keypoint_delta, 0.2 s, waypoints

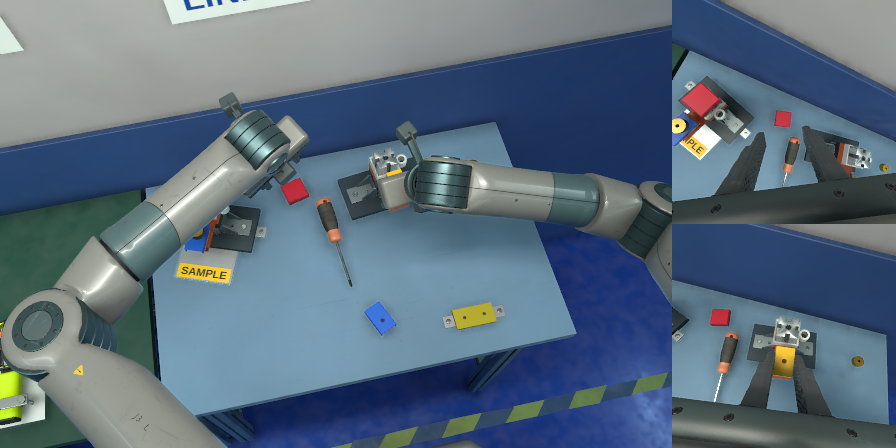R 85 980 552, -16 85 50, 95 0 31, 27. L -125 929 551, 0 92 39, 73 -27 63, 56. Base. Camera 1123, -3 90 43, 100 3 0

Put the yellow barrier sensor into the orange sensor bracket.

R500503500506500503494500499 L500500500 B500500500
